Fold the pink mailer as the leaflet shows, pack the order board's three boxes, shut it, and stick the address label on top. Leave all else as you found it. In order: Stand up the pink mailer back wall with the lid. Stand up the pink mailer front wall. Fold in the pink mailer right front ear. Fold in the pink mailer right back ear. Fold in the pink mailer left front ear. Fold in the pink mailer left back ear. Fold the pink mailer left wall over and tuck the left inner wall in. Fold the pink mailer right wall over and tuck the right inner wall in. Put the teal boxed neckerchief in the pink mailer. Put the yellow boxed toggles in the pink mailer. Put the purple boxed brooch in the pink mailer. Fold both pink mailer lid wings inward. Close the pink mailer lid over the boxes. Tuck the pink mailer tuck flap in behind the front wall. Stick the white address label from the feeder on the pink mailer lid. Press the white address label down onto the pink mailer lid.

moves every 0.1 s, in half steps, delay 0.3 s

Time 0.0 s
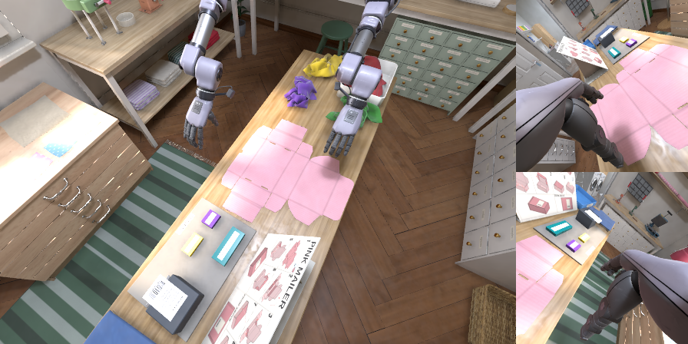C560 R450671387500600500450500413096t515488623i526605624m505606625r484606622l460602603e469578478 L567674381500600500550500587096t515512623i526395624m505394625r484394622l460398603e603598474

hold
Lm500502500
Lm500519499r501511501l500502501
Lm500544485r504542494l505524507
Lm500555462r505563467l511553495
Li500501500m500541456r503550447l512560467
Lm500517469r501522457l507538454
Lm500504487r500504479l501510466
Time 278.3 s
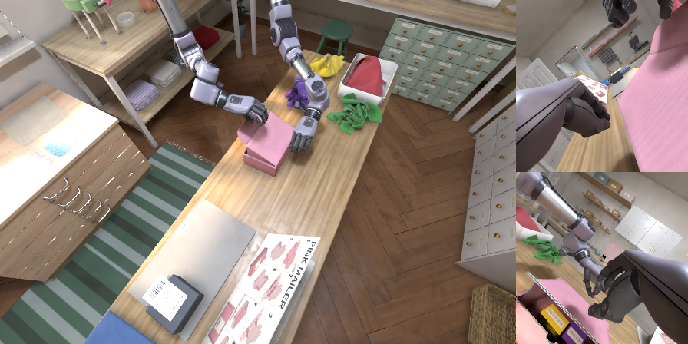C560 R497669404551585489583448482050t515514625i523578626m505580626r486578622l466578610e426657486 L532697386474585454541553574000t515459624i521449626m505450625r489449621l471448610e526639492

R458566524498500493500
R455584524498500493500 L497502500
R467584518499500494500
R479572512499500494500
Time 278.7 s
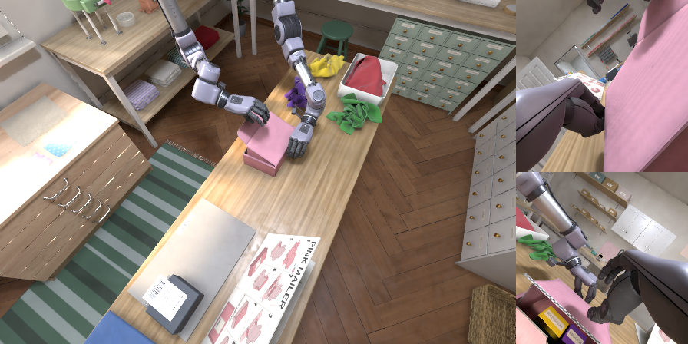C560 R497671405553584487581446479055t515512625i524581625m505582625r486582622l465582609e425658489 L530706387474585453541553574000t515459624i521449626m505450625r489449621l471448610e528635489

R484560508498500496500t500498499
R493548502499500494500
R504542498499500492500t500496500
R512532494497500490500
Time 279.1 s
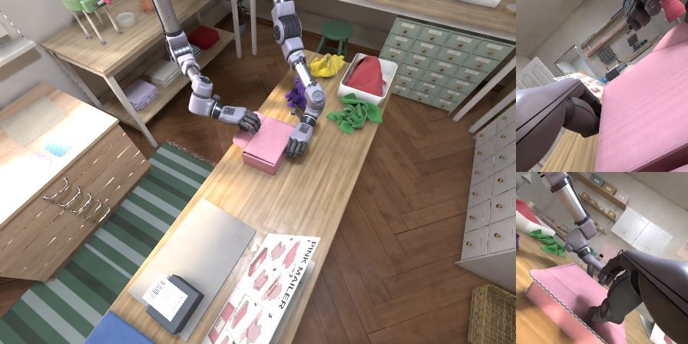C560 R489690409557581486579442480053t515514624i524581625m505582625r486582622l465582609e411660493 L530706387474585453541553574000t515459624i521449626m505450625r489449621l471448610e528635489

R516518492497500490500t500495501
R516508492499500492500
R515498489499500492500t500496500
R516488492
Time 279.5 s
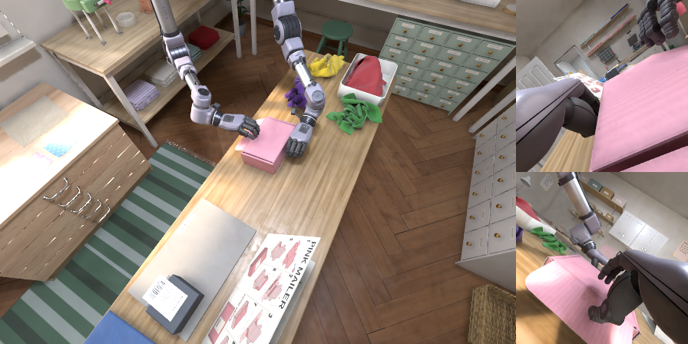C560 R490697409561578485576437481053t515514624i524581625m505582625r486582622l465582609e410660491 L530706387474585453541553574000t515459624i521449626m505450625r489449621l471448610e528635489

R517476490
R516470492498500499500t500502500
R513466492t500504500
R511466495t500505500
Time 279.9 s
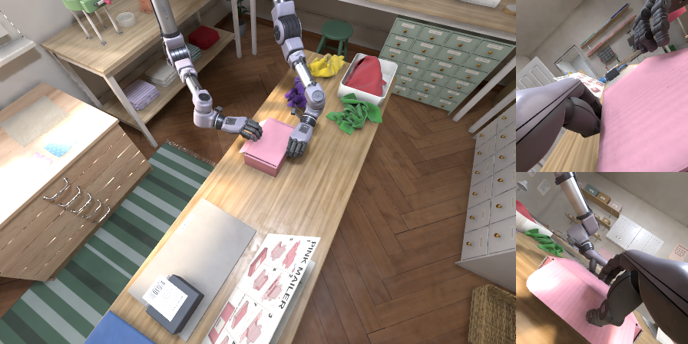C560 R493697407564575484572434481060t515507624i524581625m505582625r486582622l465582609e411659488 L530706387474585454541553574000t515459624i521449626m505450625r489449621l471448610e528635489

R511468495
R512470494
R512474494
R506484495
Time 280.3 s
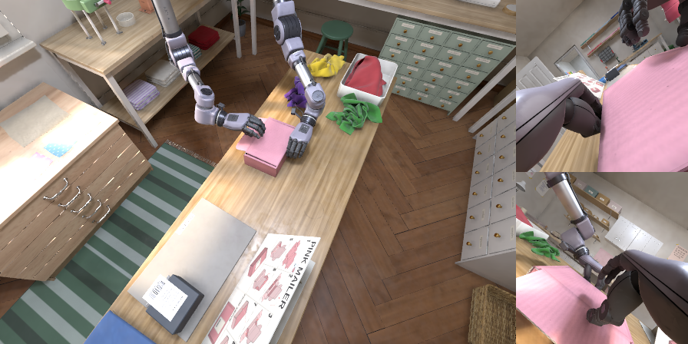C560 R496690405565575483572433482057t515510624i524581625m505582625r486582622l465582609e414659488 L530706387474585454541553574000t515459624i521449626m505450625r489449621l471448610e528635489

hold
hold
hold
hold
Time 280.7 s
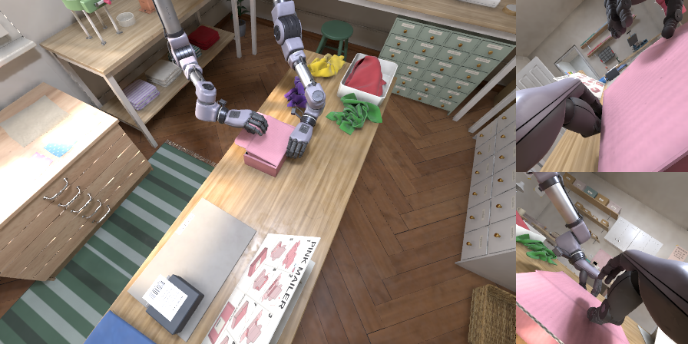C560 R498685404565574484572433482055t515512624i524581625m505582625r486582622l465582609e417659488 L530706387474585454541553574000t515459624i521449626m505450625r489449621l471448610e528635489

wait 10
Rt499499500
hold
hold
hold
Rt499499501
hold
hold
Rt500499500
hold
hold
hold
Rt500498499
hold
hold
R483480510t500499500i500499500r500499500l500499500
R463462520t500504500i500496500m500496500r500496500l501495500
R439460532t500509500i499492500m500493500r501492500l502492500
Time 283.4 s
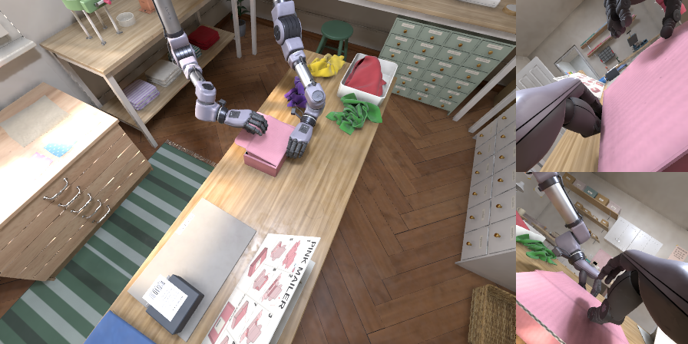C560 R498685404565574483572433482055t515512624i524581625m505582625r486582622l465582609e417659488 L530706387474585454541553574000t515459624i521449626m505450625r489449621l471448610e528635489

R427468536500498497500t500511500i499490500m500490500r501490500l502490500
R424494529497494483500t500511500i499489500m500489500r501489500l501494500
R429522520494488471500t501501500i500499500m500499500r500495500l501496500
R427536516494486464500t501510498i500495499m500498499r500496500l501496500
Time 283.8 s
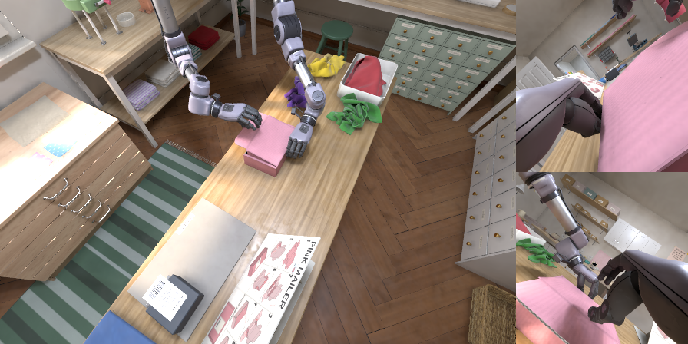C560 R490678408565574483572433482048t515515624i523578625m505578625r486578622l466577609e410660492 L530706387474585454541553574000t515459624i521449626m505450625r489449621l471448610e528635489

R431536509494488464500t500499500i500498500m500498500l501497500
R459530502494494464500t500502500i500497500m500496500r500498500l501497500
R485526497496498465500t500501501i500499501m500496501
R502524497495500466500t500507499i500497500m500499500l500499500
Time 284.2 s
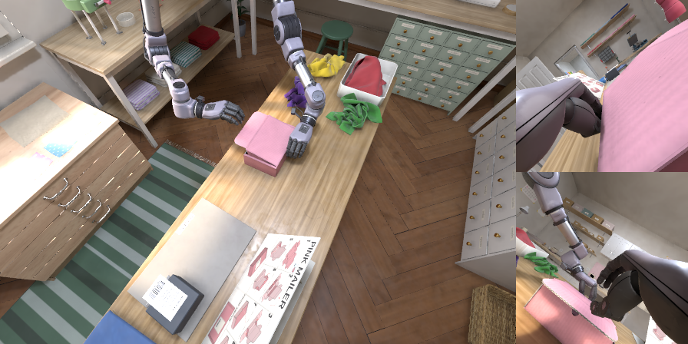C560 R475680414578561486560421489032t515524624i523570625m505572625r487569622l467570609e384656490 L530706387474585454541553574000t515459624i521449626m505450625r489449621l471448610e528635489

R502522497495500469500t501518496i499491498m500496499
R501514498499500482500t500499501i500501500m500499500
Rt500495502i500503501
hold
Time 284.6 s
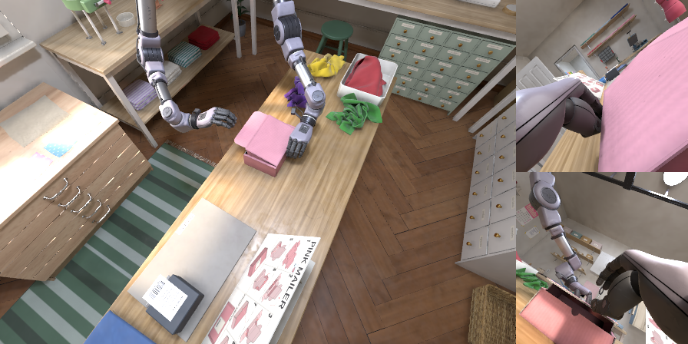C560 R470685414591539486538408494024t515528624i522566625m505567625r487567622l468567609e383655483 L530706387474585454541553574000t515459624i521449626m505450625r489449621l471448610e528635489

R500500500i500501500
R500500500500500500500
hold
R500500500
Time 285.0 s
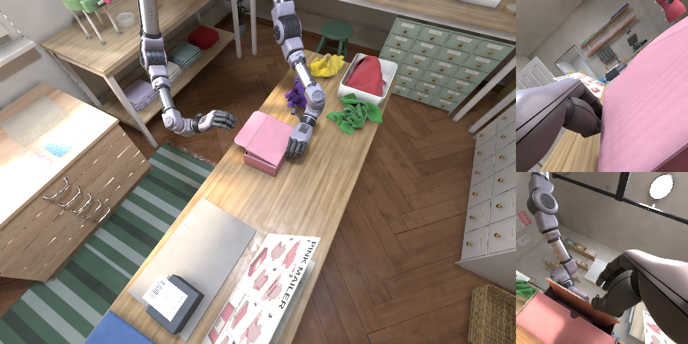C560 R470687414594531485531405495023t515528625i522566626m505566625r487567622l468567609e386656481 L530706387474585454541553574000t515459624i521449626m505450625r489449621l471448610e528635489

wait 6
R502512497499500492500 L499500502500496500500
R504522495496500485500 L499500502500492500500
R505524496496500482500 L498500503
R506524495497500483500
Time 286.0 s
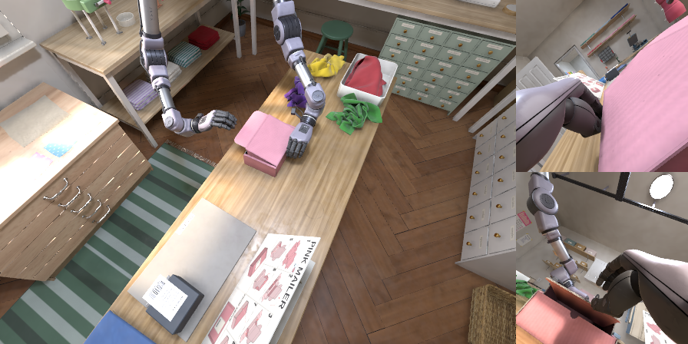C560 R470687414594530486530405495023t515528625i522566625m505566625r487567622l468567609e386656480 L530706387474585453541553574000t515459624i521449626m505450625r489449621l471448610e528635489

R514516491498500486500
R522510487498500489500
R528506486499500492500
R525506486500500493500
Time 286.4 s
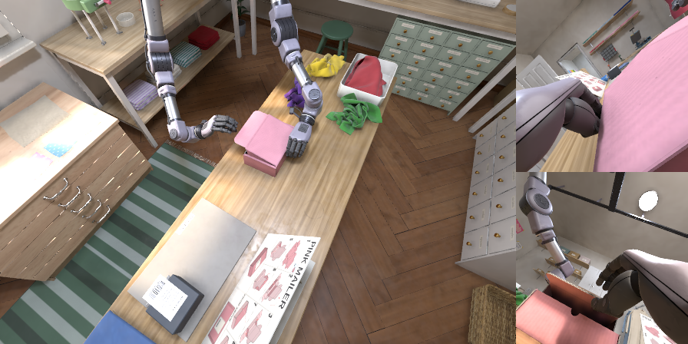C560 R472692412597517485517402497023t515528625i522566625m505566625r487567622l468567609e395655473 L530706388476585453538553576000t515459624i521449626m505450625r489449621l471448610e525638492

R515502493501500496500
L500500500
R499502502
hold
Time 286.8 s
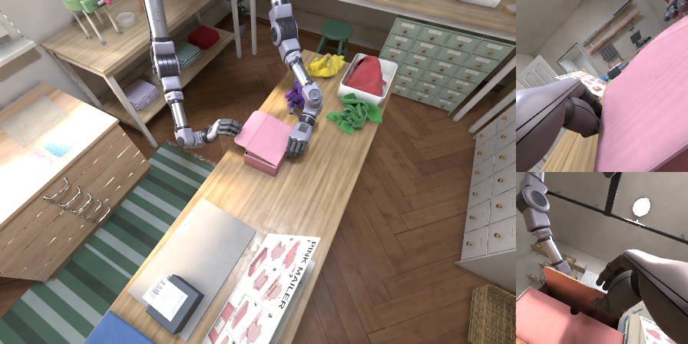C560 R477693409598510484510401498023t515528625i522566625m505566625r487567622l468567609e405652462 L530706388476585453538553575000t515459624i521449626m505450625r489449621l471448610e525638492

hold
hold
L500500500
hold
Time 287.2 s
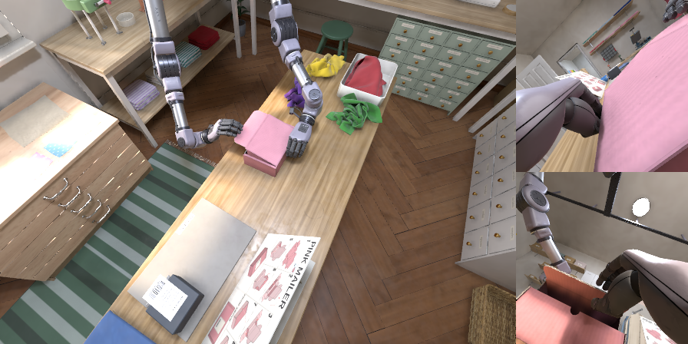C560 R477693410598510484510401498023t515528625i522566625m505566625r487567622l468567609e406652461 L530706388476585453538553575000t515459624i521449626m505450625r489449621l471448610e525638492

Rt500504500i500498500m500497500r500497500l501497500
Rt500506500i500496500m500495500r500495500l501495500
Rt500506500i500496500m500495500r500495500
Rt500506500i500496500m500495500r500495500l501495500
Rt500505500i500496500m500495500r500495500l501495500
Rt500505500i500496500m500495500r500495500l501495500
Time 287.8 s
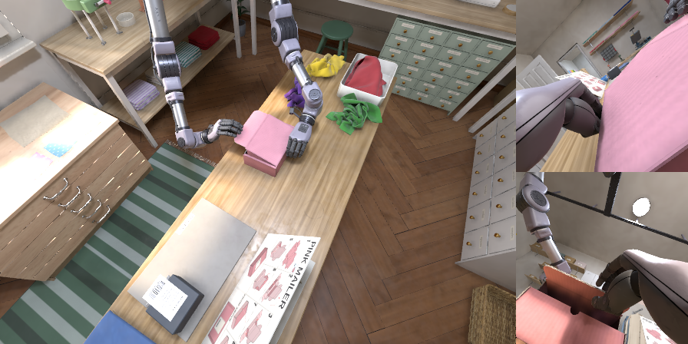C560 R477693410598511484510401498016t515532625i522564625m505563625r488563622l468564609e406652461 L530706388476585453538553575000t515459624i521449626m505450625r489449621l471448610e526638492

Rt500505500i500495500m500501500r500495500l501495500
Rt500505500i500495500r500494500l501495500
Rt500504500i500495500m500502500r500497500l501495500
Rt500502500r500500499
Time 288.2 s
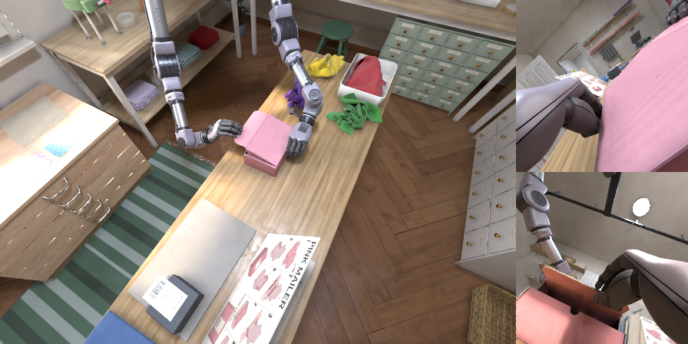C560 R477693410598511484510401498004t515539625i521558625m505558626r488557622l470557609e406652461 L530706388476585453538553575000t515459624i521449626m505450625r489449621l471448610e526638492

Rt500507497i500498499m500497499r500497499l500499500
Rt501513495i500496498m500496499
Rt502517493i500494497m500496498r500498499
Rt502515494r500497499
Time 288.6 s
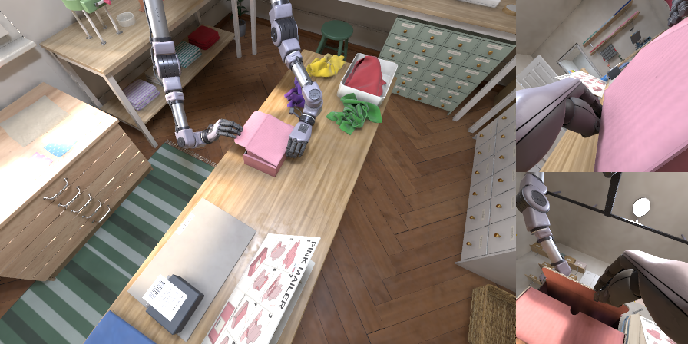C560 R477693410598511484510401498002t515540625i521555626m505559625r489555622l471553610e406652461 L530706388476585453538553575000t515459624i521449626m505450625r489449621l471448610e526638492

Ri499492497m500498499l500498499
Rt502514495l500497499
hold
Rr500496498l500499500
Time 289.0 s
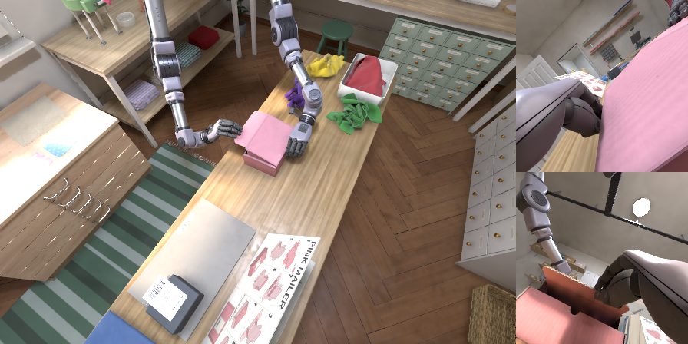C560 R477693410598511484510401498000t515542624i521555625m505556624r489555622l471554610e406652461 L530706388476585453538553575000t515459624i521449626m505450625r489449621l471448610e526638492

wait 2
R500506497r500497499l500498499
R502510497500500497500
R507504498
R511496495500500497500
R514492495502498501500
R520480490502498507500
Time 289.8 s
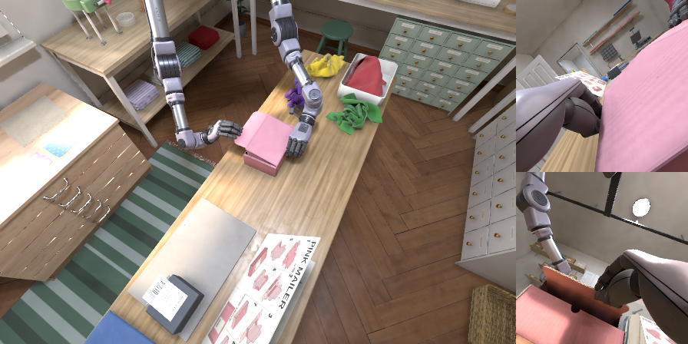C560 R477694409598510484510400498000t515542624i521555625m505556624r489555622l471554609e409650457 L530706388476585453538553575000t515459624i521449626m505450625r489449621l471448610e525638492

R523474492503500512500 Lt502487495i499507497m500503498
R526470492504502515500i500494498l499500500 Lt503478490i499512495m500505497
R525470489504502515500 Lt504471486i499515493m500507496
R527474487504500515500
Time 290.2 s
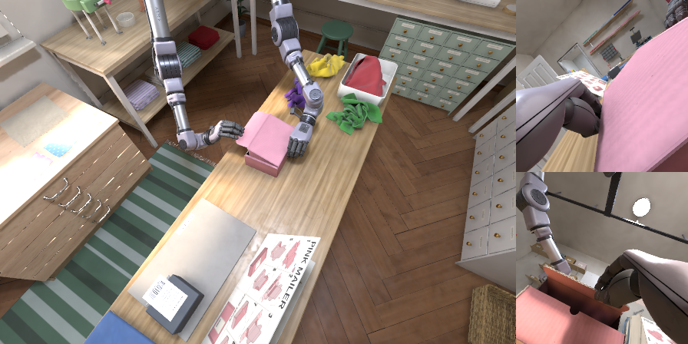C560 R479692408598511485511401499000t515542625i521555625m505556624r489555622l471553609e408651459 L531706387476585453538553576000t515460624i521450625m505450625r489449621l471448610e526638492

R525480489503500512500 Lt505474487
R518490493502500507500t503518494i500497499r500497499
Rt502515495i500497499
Rt501509497i500499500m500497499
